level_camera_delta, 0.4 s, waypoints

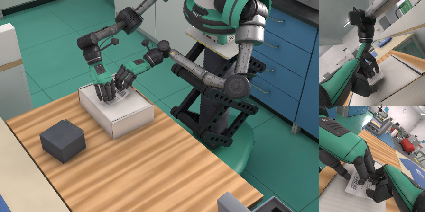R -198 1049 1357, 7 100 2, 46 -2 -89, 19, tips 15 30 124, 21 64 126, 4 64 125, -12 64 122, -27 67 109. L -151 1034 1397, -44 86 -26, 72 51 46, 25, tips 14 -26 125, 21 -66 126, 4 -66 125, -12 -67 121, -28 -69 109. Base. Camera 1144, 0 63 77, 100 0 0

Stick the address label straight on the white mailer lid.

R496505498501500500503t500500501i500500500m500507503r500500500l500500500 L499482496502500496499t500499500i500500500m500500500r500501500l500500500
